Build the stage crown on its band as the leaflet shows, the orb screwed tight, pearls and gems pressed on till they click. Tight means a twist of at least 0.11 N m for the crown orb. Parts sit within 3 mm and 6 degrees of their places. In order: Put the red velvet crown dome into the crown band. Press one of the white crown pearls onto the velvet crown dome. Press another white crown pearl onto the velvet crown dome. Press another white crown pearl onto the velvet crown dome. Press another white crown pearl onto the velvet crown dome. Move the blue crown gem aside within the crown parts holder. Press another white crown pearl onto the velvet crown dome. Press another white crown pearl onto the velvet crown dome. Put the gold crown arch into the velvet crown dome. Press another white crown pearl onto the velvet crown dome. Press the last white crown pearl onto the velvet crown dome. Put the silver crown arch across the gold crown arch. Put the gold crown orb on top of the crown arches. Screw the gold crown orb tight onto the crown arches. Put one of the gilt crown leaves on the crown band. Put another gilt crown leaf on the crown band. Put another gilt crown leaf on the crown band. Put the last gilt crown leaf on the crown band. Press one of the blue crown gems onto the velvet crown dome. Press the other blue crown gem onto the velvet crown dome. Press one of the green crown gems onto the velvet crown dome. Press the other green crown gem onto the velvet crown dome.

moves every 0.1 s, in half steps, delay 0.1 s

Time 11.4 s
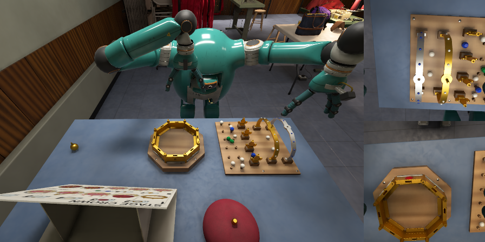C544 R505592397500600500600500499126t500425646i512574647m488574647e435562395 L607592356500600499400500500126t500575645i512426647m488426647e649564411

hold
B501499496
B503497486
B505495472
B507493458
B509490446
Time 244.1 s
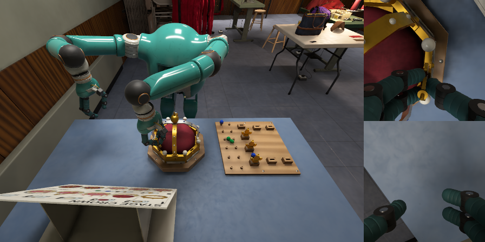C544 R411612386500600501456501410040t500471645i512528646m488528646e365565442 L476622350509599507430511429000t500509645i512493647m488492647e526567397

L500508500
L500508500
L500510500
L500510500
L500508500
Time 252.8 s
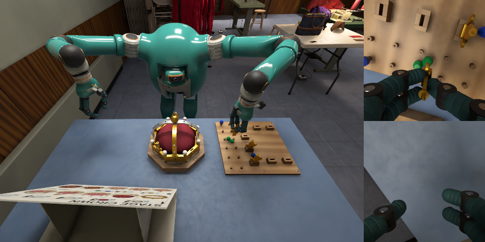C544 R411612386500600501456501410040t500471645i512528646m488528646e365565442 L554625369498600510523510403000t500510645i512494646m488493646e607562422

L389476451500460500500
L389478451500460500500
L389478452500462500500
L398482457500466500500
L412488462500468500500
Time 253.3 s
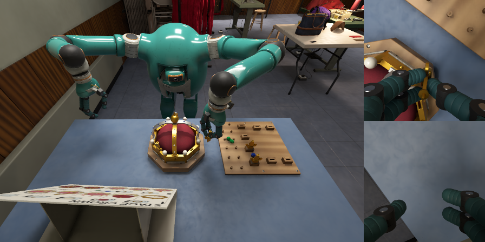C544 R411612386500600501456501410040t500471645i512528646m488528646e365565442 L524619356495599509556510418000t500510645i512494646m488493646e584561404

L430496469499474503500
L450504477499482503500
L472512487498490501500
L489516494
hold
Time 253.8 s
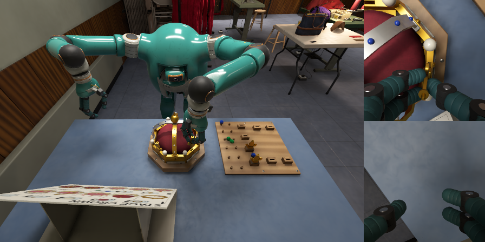C544 R411612386500600501456501410040t500471645i512528646m488528646e365565442 L510619350493599508570511429000t500510645i512494646m488493646e568562398

hold
L500500500
hold
L500502500
L500506500500498500500
L501508502499494498500
L501510502499494498500
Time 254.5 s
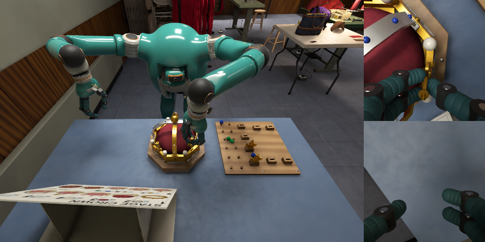C544 R411612386500600501456501410040t500471645i512528646m488528646e365565442 L509621350493599508570511429000t500510645i512494646m488493646e568563398

L500510500
L502510499499498498500
L500510500
L500508500500500500500
L500508500
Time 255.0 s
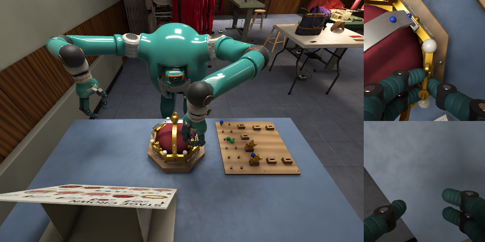C544 R411612386500600501456501410040t500471645i512528646m488528646e365565442 L510623350494600507572509432000t500510645i512494646m488493646e568564398

L500508500
L500510500
L500510500e500500500
L500510500e498494501
L500508500
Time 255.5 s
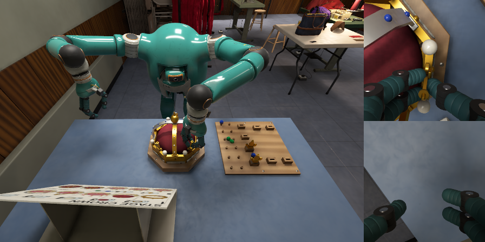C544 R411612386500600501456501410040t500471645i512528646m488528646e365565442 L510626350494600507572509431000t500510645i512494646m488493646e568564397

L500506500
L500510500
L500506500
hold
L500500500
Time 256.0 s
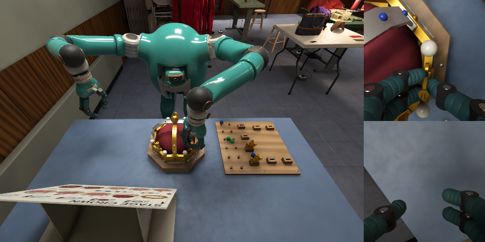C544 R411612386500600501456501410040t500471645i512528646m488528646e365565442 L510628350494600507572509431000t500509645i512494646m488493646e568564397

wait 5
Lt500493497i500505498m500505498
Lt500498500i500501500m500501500
Lt500501500i500499500m500499500
Lt500503500i500498500m500498500
Lt500504500i500496500m500496500
Lt500505500i500493500m500494500
hold
Lt500502500m500496500
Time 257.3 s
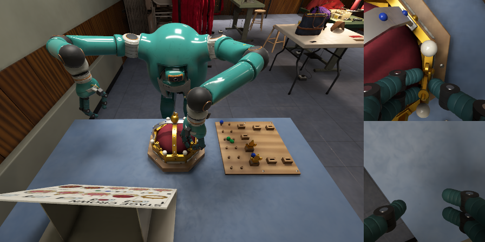C544 R411612386500600501456501410040t500471645i512528646m488528646e365565442 L510628350494600507572509431007t500514645i512489647m488489647e568564397

hold
hold
L500494500
L500478500
L502462499t500501500i500499500m500499500
L507458501500502500500
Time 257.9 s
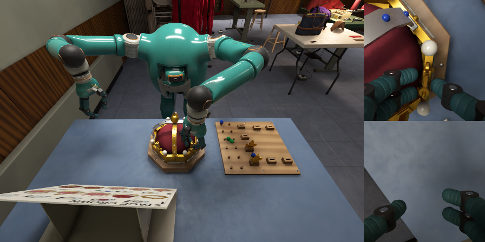C544 R411612386500600501456501410040t500471645i512528646m488528646e365565442 L510626350494600507572509431013t500516645i512485647m488485647e568563398

L517462503500506500500
L538474506500514500500
L565490512500524500500
L591504515500534500500
L608510518500540500500
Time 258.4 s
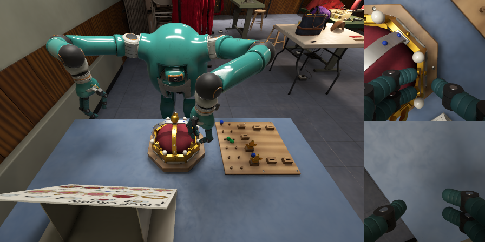C544 R411612386500600501456501410040t500471645i512528646m488528646e365565442 L518618352494600507565509424015t500517645i512484647m488484647e574560401

L618514520500542500500
L620518521502544499500
L620518521502544499500
L615518519501542502500e561504546
L605518517501540502500e552502544
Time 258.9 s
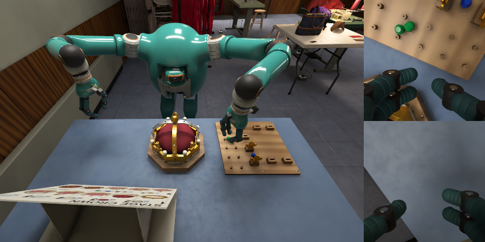C544 R411612386500600501456501410040t500471645i512528646m488528646e365565443 L550621357498600509530509405015t500517645i512484647m488484647e596562412

L592520517502534499500e539502537
L572522513502526499500
L550520508500520500500
L531518505500512500500
L515514504502506499500
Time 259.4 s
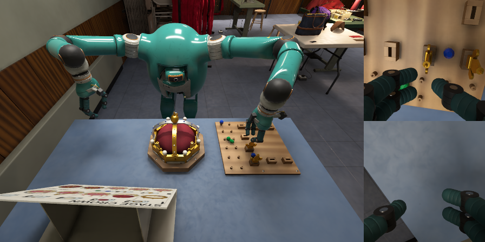C544 R411612386500600501456501410040t500471645i512528646m488528646e365565442 L572627360500599510502510401015t500517645i512484647m488484647e606563421

L504508500
L500504500500500500500
hold
hold
L500514500
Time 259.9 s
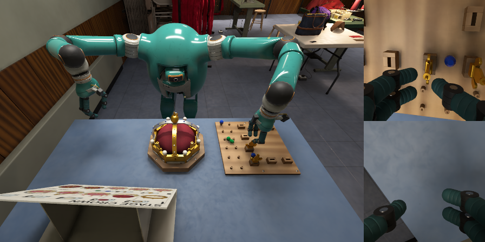C544 R411612386500600501456501410040t500471645i512528646m488528646e365565442 L574629361500599511499511401015t500517645i512484647m488484647e607564422

L502528499
L502534499
L500534500
L500530500
L500522500
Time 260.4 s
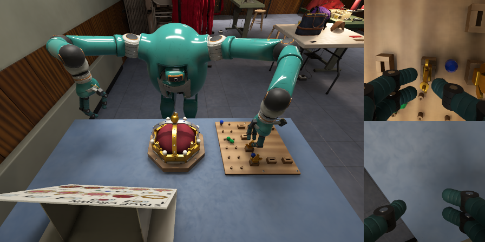C544 R411612386500600501456501410040t500471645i512528646m488528646e365565442 L574636361500599511499511401015t500517645i512484647m488484647e607566421

L500512500
hold
L500500500
Lt500496500i500505500m500504500
Lt500495500m500505500
Li500506500m500505500
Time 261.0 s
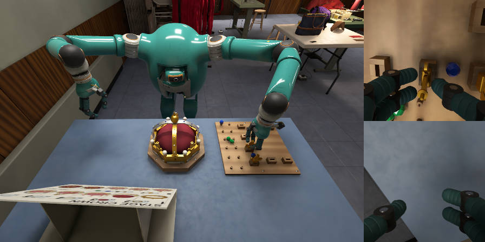C544 R411612386500600501456501410040t500471645i512528646m488528646e365565442 L574639361500599511499511401014t500516645i512485647m488485647e607567421

Lt500495500i500506500m500505500
Lt500495500i500506500m500505500
Li500506500m500505500
Lt500501500i500502500m500505500
Lt500496498i500504498m500503498
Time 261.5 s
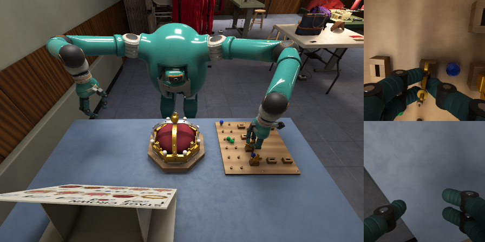C544 R411612386500600501456501410040t500471645i512528646m488528646e365565442 L574639361500599511499511401001t500510646i512492648m488491647e607567421

Lt500492496i500506496m500505497
Lt500487494i500508495m500506496
Lt500489495
L500498500i500508497m500507497
L500482500m500508497
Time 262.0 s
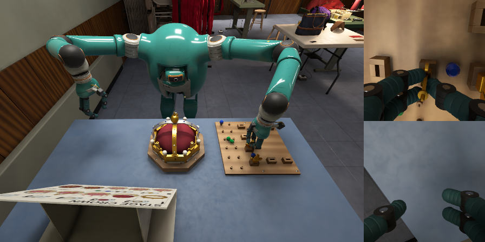C544 R411612386500600501456501410040t500471645i512528646m488528646e365565442 L574639361500599511499511401000t500509645i512493646m488492646e607567421

L498464501500502500500
L486456504498510501500
L470456507498520501500
L445454510498536501500
L424456516497552504500
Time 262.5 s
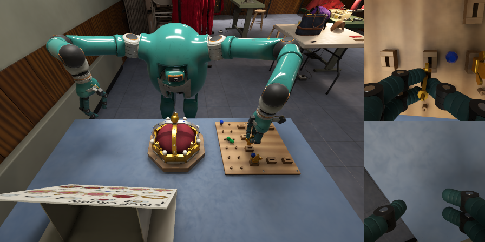C544 R411612386500600501456501410040t500471645i512528646m488528646e365565442 L571630361501600509492509401000t500509645i512493647m488492646e607565422

L406456522495564504500e475478481
L399458525497570504500
L394458523497574504500
L394460523497572504500
L394456523496572502500
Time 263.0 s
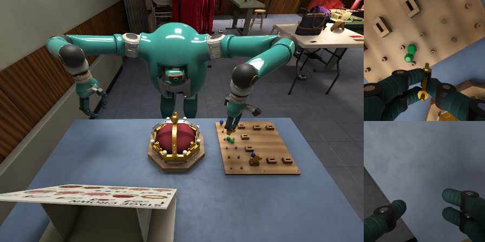C544 R411612386500600501456501410040t500471645i512528646m488528646e365564443 L546618367503600505437506423000t500509645i512493647m488492646e600560416

L395458525498574501500
L395458525498574501500e435478464
L395458525497572499500e427474466
L395458525499572498500
L394458523499572498500
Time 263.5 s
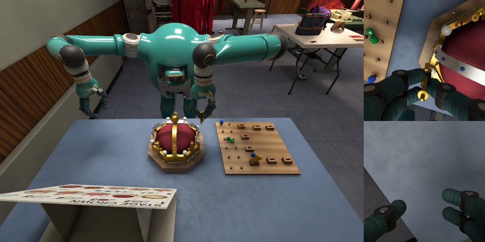C544 R411612386500600501456501410040t500471645i512528646m488528646e365565442 L518607374505600500402505481000t500509645i512493647m488492646e583555406

L396460522499572498500
L396464524499572498500
L405476523498566496500
L418494518498556496500
L434518515501546497500e441504492
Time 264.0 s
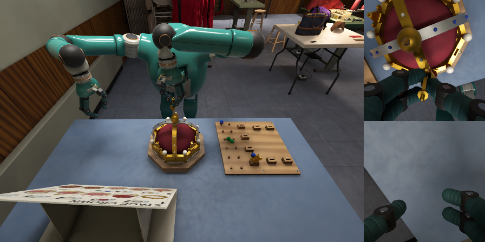C544 R411612386500600501456501410040t500471645i512528646m488528646e365565442 L490597381507600495412508546000t500509645i512493647m488492646e558552399

L449540513501536497500
L464558508499524498500
L478572504500514500500
L490572502500508500500
L498564501
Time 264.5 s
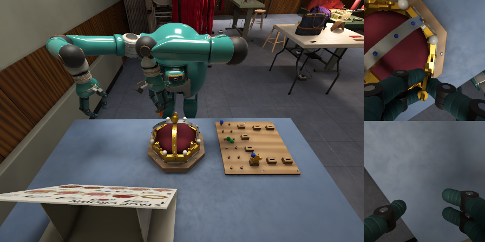C544 R411612386500600501456501410040t500471645i512528646m488528646e365565442 L477609384507599493430510570000t500509645i512493647m488492646e547557396

L502548499
L500532500
hold
L500504500
hold
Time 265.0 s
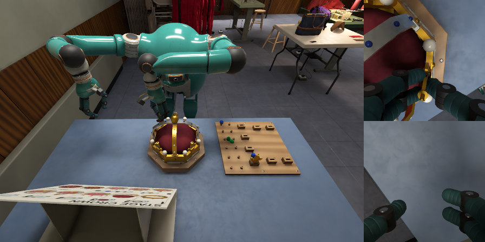C544 R411612386500600501456501410040t500471645i512528646m488528646e365565442 L476620384507599493431510571000t500509645i512493647m488492646e547563395

hold
L501502502498498501500
L501506502498496501500
L501510502497494499500
L499512503
L499512503500498500500
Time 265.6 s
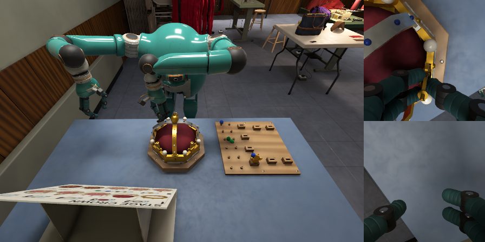C544 R411612386500600501456501410040t500471645i512528646m488528646e365565443 L477621384507599492429511569000t500509645i512493647m488492646e547563395

L500510500500498500500
L500508500
L500508500
L500510500
L500510500
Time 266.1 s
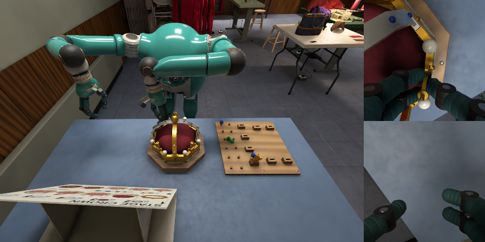C544 R411612386500600501456501410040t500471645i512528646m488528646e365564442 L476624384508599491428511568000t500509645i512493647m488492646e547565395

L500510500
L500508500
L500508500
L500510500
L500510500
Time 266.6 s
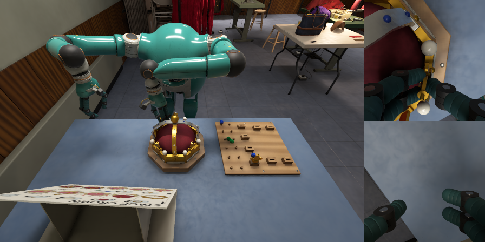C544 R411612386500600501456501410040t500471645i512528646m488528646e365564442 L476627384508599491428511568000t500509645i512493647m488492646e547566394

L500508500
hold
hold
L500500500
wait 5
Lt500495498i500505498m500504498
Lt500499500i500501500m500501500
Lt500501500i500499500m500499500
Lt500503500i500497500m500497500
Lt500504500i500496500m500496500
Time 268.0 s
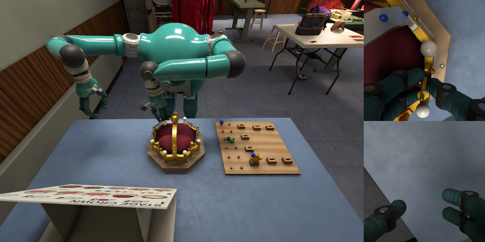C544 R411612386500600501456501410040t500471645i512528646m488528646e365564442 L476628384508599491428511568002t500510645i512492647m488491647e547567394

Lt500506500i500493500m500494500
Lt500504500
Lm500497500
hold
hold
L500492500
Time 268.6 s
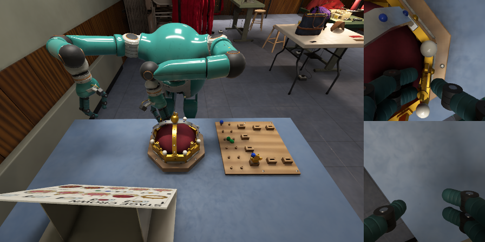C544 R411612386500600501456501410040t500471645i512528646m488528646e365564442 L476628384508599491428511568014t500516645i512485647m488485647e547567394

L500476500
L500456500t500501500m500499500
L502436499
L507422497500502500500
L518418492500504500500
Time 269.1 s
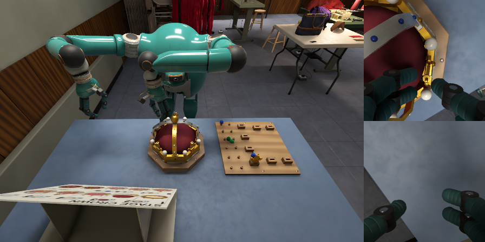C544 R411612386500600501456501410040t500471645i512528646m488528646e365565442 L477617384508599491428511568015t500516645i512485647m488485647e547562395

L532426487500508500500
L546442481500512500500
L563464475502514499500
L580484467502518499500
L592502461502522499500
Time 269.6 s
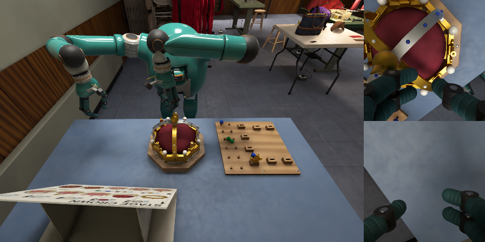C544 R411612386500600501456501410040t500471645i512528646m488528646e365565443 L489601379506599491435511575015t500517645i512485647m488484647e556555398

L602514459502524499500e591514519
L606520457500526500500e589514525
L608522456500526500500e586520528
L608524456502526499500e579520532
L609522455500526500500
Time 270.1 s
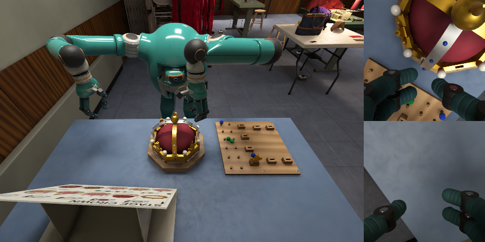C544 R411612386500600501456501410040t500471645i512528646m488528646e365565443 L517605367504599490455510589015t500517645i512485647m488484647e580559403

L608522456500526500500
L608520456500526500500
L608522456500526500500
L608522456500526500500
L606524457500526500500
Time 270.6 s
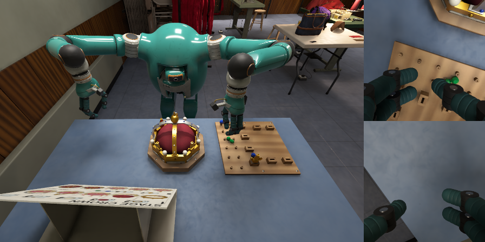C544 R411612386500600501456501410040t500471645i512528646m488528646e365564443 L547611355501599490477510597015t500517645i512485647m488484647e597564412

L600528458500524500500
L590534462499522498500e520510515
L572540471499518498500e514508511
L554544479499514498500
L533544487497508499500
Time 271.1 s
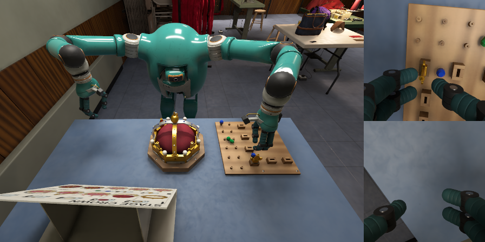C544 R411612386500600501456501410040t500471645i512528646m488528646e365565442 L571621345500600490497510599015t500517645i512485647m488484647e604567417

L518538492498504501500
L509532496500502500500
L502522499
hold
hold
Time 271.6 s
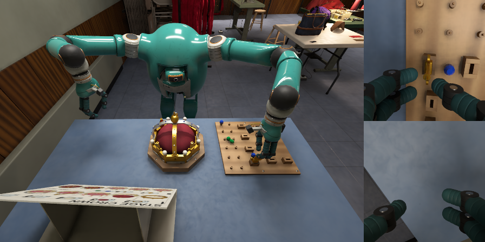C544 R411612386500600501456501410040t500471645i512528646m488528646e365565442 L574629343500599490500510599015t500517645i512485647m488484647e605571418

hold
L500512500
L500526500500502500500
L500534500
L500534500
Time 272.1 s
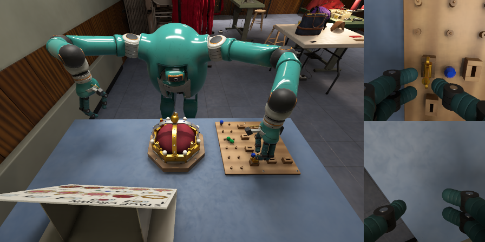C544 R411612386500600501456501410040t500471645i512528646m488528646e365565442 L574633343500599490501510599015t500517645i512485647m488484647e605572418

L500530500
L500522500
L500512500
hold
hold
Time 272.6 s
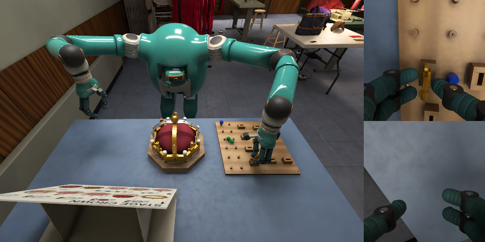C544 R411612386500600501456501410040t500471645i512528646m488528646e365565442 L574639343500599490501510599015t500517645i512485647m488484647e605575418

Lt500496500i500505499m500504500
Li500506499m500505500
Lt500496500i500506500m500505500
Lt500496500i500505500m500505500
Lt500496500i500505500m500505500
Lt500496500i500505500m500505500
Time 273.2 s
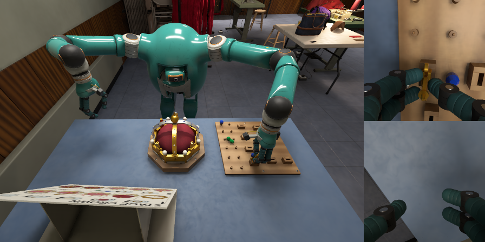C544 R411612386500600501456501410040t500471645i512528646m488528646e365565442 L574639343500599490501510599004t500512645i512491647m488490647e605575418

Lt500498500i500504500m500505500
Lt500497498i500503498m500503498
Lt500492496i500505497m500505497
Lt500489495i500507496m500507496
hold
